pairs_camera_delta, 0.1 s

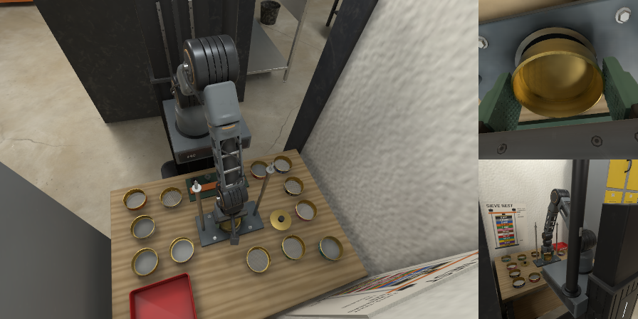R -34 204 779, -8 57 82, -95 21 -24, 81. Base. Camera 807, 8 -57 -82

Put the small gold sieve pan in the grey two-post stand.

position x=+1 y=+1 z=+1 grip=-9
